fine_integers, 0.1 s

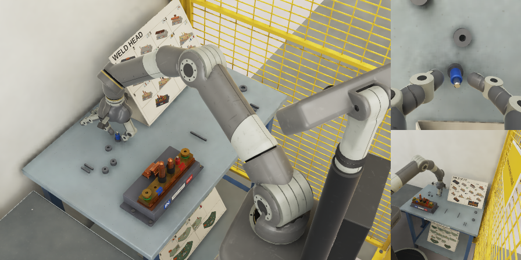R 716 -218 37, 7 0 -100, 100 -2 7, 30, tips 0 -28 176, 30 124 157, 0 25 178, -30 122 159. Camera -69 748 1446, 29 -59 -75, -89 -45 0
71556,-21771,3719,22098,21575,794,3021,0,-2814,17592,3034,12447,15684,0,2537,17783,-3034,12239,15910

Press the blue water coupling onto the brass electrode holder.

71558,-21767,3700,22094,21564,804,2585,0,-2414,17592,3034,12453,15677,0,2137,17783,-3034,12439,15709
